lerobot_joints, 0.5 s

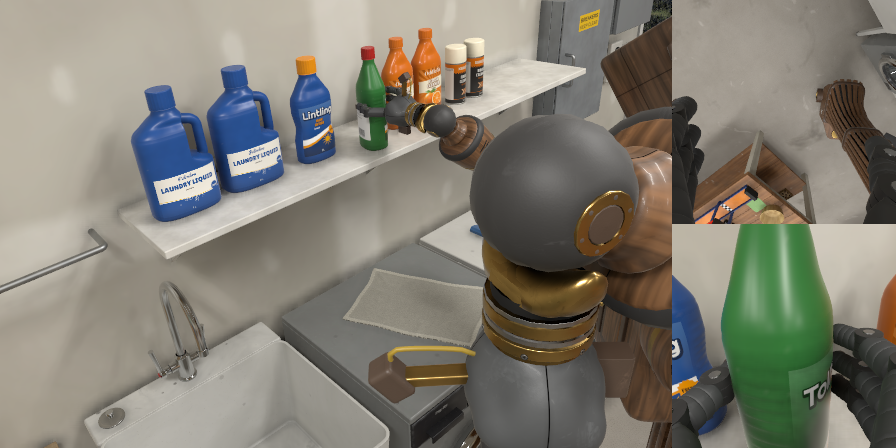R joints 34 60 118 0 -81 136, 589 -598 654, 71 -70 0, -70 -71 0, 65, tips 0 -40 144, 23 43 147, 0 43 147, -23 43 147. L joints -13 144 44 -39 114 -117, 425 601 761, 0 0 -100, 0 -100 0, 126, tips 0 76 145, 23 -74 147, 0 -74 147, -23 -74 147. Torso joints 892. Camera 492 857 1129, 14 -86 -50, -99 -10 -10
{"right_j1.pos": 33.8, "right_j2.pos": 60.1, "right_j3.pos": 117.7, "right_j4.pos": -0.4, "right_j5.pos": -81.2, "right_j6.pos": 136.1, "right_grip.pos": 52, "right_thumb_x.pos": 0.0, "right_thumb_y.pos": -40.0, "right_thumb_z.pos": 144.2, "right_index_x.pos": 23.0, "right_index_y.pos": 42.9, "right_index_z.pos": 146.7, "right_middle_x.pos": 0.0, "right_middle_y.pos": 42.9, "right_middle_z.pos": 146.7, "right_ring_x.pos": -23.0, "right_ring_y.pos": 42.8, "right_ring_z.pos": 146.7, "left_j1.pos": -13.2, "left_j2.pos": 144.4, "left_j3.pos": 43.8, "left_j4.pos": -38.5, "left_j5.pos": 114.5, "left_j6.pos": -117.5, "left_grip.pos": 100, "left_thumb_x.pos": 0.0, "left_thumb_y.pos": 75.7, "left_thumb_z.pos": 144.9, "left_index_x.pos": 23.0, "left_index_y.pos": -74.1, "left_index_z.pos": 146.5, "left_middle_x.pos": 0.0, "left_middle_y.pos": -74.1, "left_middle_z.pos": 146.5, "left_ring_x.pos": -23.0, "left_ring_y.pos": -74.1, "left_ring_z.pos": 146.5, "t1.pos": 891.7}

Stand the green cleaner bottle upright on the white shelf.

{"right_j1.pos": 33.8, "right_j2.pos": 60.2, "right_j3.pos": 117.7, "right_j4.pos": -0.4, "right_j5.pos": -81.2, "right_j6.pos": 136.2, "right_grip.pos": 85, "right_thumb_x.pos": 0.0, "right_thumb_y.pos": -64.4, "right_thumb_z.pos": 144.3, "right_index_x.pos": 23.0, "right_index_y.pos": 59.7, "right_index_z.pos": 146.6, "right_middle_x.pos": 0.0, "right_middle_y.pos": 59.6, "right_middle_z.pos": 146.7, "right_ring_x.pos": -23.0, "right_ring_y.pos": 59.5, "right_ring_z.pos": 146.7, "left_j1.pos": -13.2, "left_j2.pos": 144.4, "left_j3.pos": 43.8, "left_j4.pos": -38.5, "left_j5.pos": 114.5, "left_j6.pos": -117.5, "left_grip.pos": 100, "left_thumb_x.pos": 0.0, "left_thumb_y.pos": 75.7, "left_thumb_z.pos": 144.9, "left_index_x.pos": 23.0, "left_index_y.pos": -74.1, "left_index_z.pos": 146.5, "left_middle_x.pos": 0.0, "left_middle_y.pos": -74.1, "left_middle_z.pos": 146.5, "left_ring_x.pos": -23.0, "left_ring_y.pos": -74.1, "left_ring_z.pos": 146.5, "t1.pos": 891.7}
